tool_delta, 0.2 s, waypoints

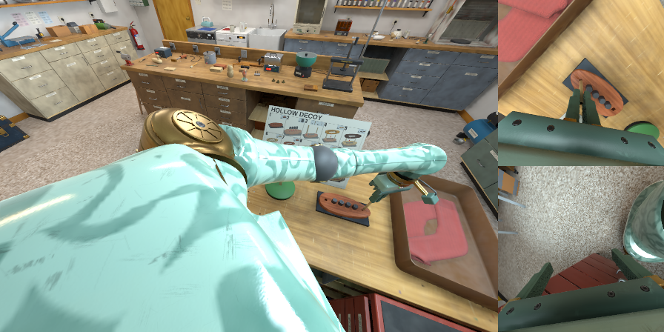R 105 750 -403, -25 89 -38, -25 31 92, 110. L 452 523 307, 0 100 0, -98 0 -18, 7. Base. Head 69 48. Camera 1485, 0 75 66, 100 0 0

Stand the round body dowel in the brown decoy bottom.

R500500500 L499500502500501500493 B500500500
